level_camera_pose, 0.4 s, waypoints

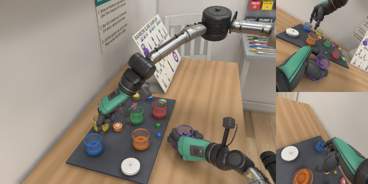R -94 464 530, 2 100 1, -97 2 -23, 45, tips 15 5 125, 15 88 125, 6 43 74, -10 40 66, -22 39 59. L 133 520 563, -2 36 93, 100 -2 3, 41, tips 15 -16 124, 24 -70 125, 7 -74 125, -10 -43 55, -22 -42 51. Base. Camera 558, -2 53 85, 100 4 0
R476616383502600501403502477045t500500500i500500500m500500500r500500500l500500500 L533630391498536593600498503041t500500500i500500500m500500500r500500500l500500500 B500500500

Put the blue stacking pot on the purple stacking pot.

R458619381501600501402501482045 L533630391498536593600498503025t502476495i498514496m500512496
